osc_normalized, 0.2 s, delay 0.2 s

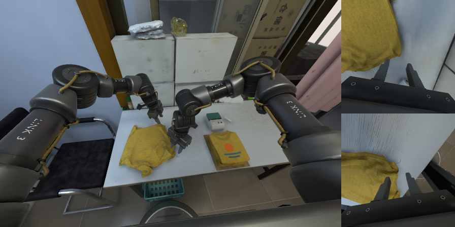R 414 -65 100, -9 12 -99, -77 -64 0, 40. L 625 15 101, 6 -23 -97, 93 -33 13, 45. Base. Camera 131 -8 649, 70 -7 -71, -9 -100 0

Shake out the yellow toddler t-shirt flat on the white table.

[0.011, 0.006, -0.095, -0.026, -0.026, 0.172, 0.34, 0.026, -0.044, -0.092, 0.008, 0.058, 0.077, 0.24, 0.000, 0.000, 0.000]
